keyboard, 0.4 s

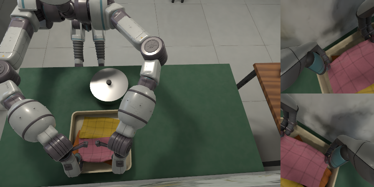R -263 988 71, -1 94 34, 6 34 -94, 0, tips 22 53 150, 29 71 154, 6 67 152. L -61 988 83, -2 94 34, -6 -34 94, 0, tips 23 -52 151, 30 -71 154, 6 -65 152. Base. Camera 1850, 5 90 42, 100 -5 0

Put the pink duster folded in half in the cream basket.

R> d1 f2 s4 L> f3 s3 k1
